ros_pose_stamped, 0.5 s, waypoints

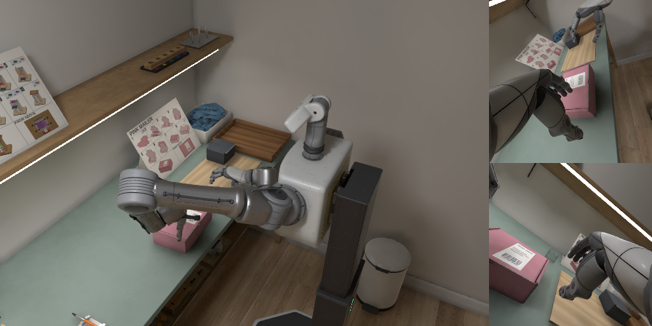R 487 -150 990, 56 4 -83, 83 6 56, 66, tips 12 10 134, 25 92 135, 7 92 135, -11 93 131. L 487 146 994, 4 -6 -100, -51 86 -7, 83, tips 10 -1 134, 25 -100 135, 7 -100 135, -12 -101 132. Base. Camera -267 1144 2171, 36 -73 -58, -89 -46 2
right_pose: {position: {x: 0.4867, y: -0.1499, z: 0.9898}, orientation: {x: 0.650, y: 0.702, z: 0.213, w: 0.199}}
right_gripper: {position: 0.0661}
right_thumb: {thumb_x: 0.0119, thumb_y: 0.0099, thumb_z: 0.1338}
right_index: {index_x: 0.0245, index_y: 0.0922, index_z: 0.1354}
right_middle: {middle_x: 0.0067, middle_y: 0.0923, middle_z: 0.1353}
right_ring: {ring_x: -0.0113, ring_y: 0.0928, ring_z: 0.1315}
left_pose: {position: {x: 0.4872, y: 0.1463, z: 0.9943}, orientation: {x: -0.262, y: 0.964, z: -0.032, w: 0.013}}
left_gripper: {position: 0.0831}
left_thumb: {thumb_x: 0.0105, thumb_y: -0.0011, thumb_z: 0.1339}
left_index: {index_x: 0.0251, index_y: -0.1004, index_z: 0.1353}
left_middle: {middle_x: 0.0067, middle_y: -0.1004, middle_z: 0.1351}
left_ring: {ring_x: -0.0116, ring_y: -0.1011, ring_z: 0.1316}
base: {forward: 0.0000, left: 0.0000, turn_left: 0.000}

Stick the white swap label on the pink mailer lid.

right_pose: {position: {x: 0.4869, y: -0.1499, z: 0.9897}, orientation: {x: 0.650, y: 0.701, z: 0.213, w: 0.200}}
right_gripper: {position: 0.0663}
right_thumb: {thumb_x: 0.0119, thumb_y: 0.0103, thumb_z: 0.1341}
right_index: {index_x: 0.0245, index_y: 0.0917, index_z: 0.1354}
right_middle: {middle_x: 0.0066, middle_y: 0.0922, middle_z: 0.1353}
right_ring: {ring_x: -0.0112, ring_y: 0.0926, ring_z: 0.1315}
left_pose: {position: {x: 0.4771, y: 0.1799, z: 0.9942}, orientation: {x: -0.278, y: 0.960, z: -0.042, w: 0.013}}
left_thumb: {thumb_x: 0.0103, thumb_y: -0.0009, thumb_z: 0.1338}
left_index: {index_x: 0.0247, index_y: -0.1007, index_z: 0.1352}
left_middle: {middle_x: 0.0066, middle_y: -0.1006, middle_z: 0.1351}
base: {forward: 0.0000, left: 0.0001, turn_left: 0.000}
